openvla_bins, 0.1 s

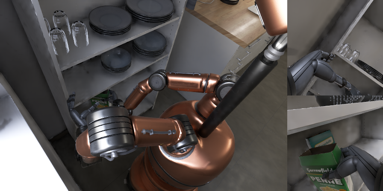R -257 1 1240, -92 -1 40, 27 -76 59, 54, tips 12 1 105, 17 72 106, 2 64 107, -10 67 102. L -230 15 747, 27 -79 55, 92 38 9, 81, tips 13 10 103, 18 -89 104, 3 -89 105, -11 -90 102. Camera 1666, 13 -59 -80

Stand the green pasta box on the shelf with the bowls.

131 132 122 128 127 126 124 128 128 128 128 128 128 128 128 128 128 128 128 128 128 128 128 128 128 255 128 128 128 128 128 128 128 128 128 128 128 128
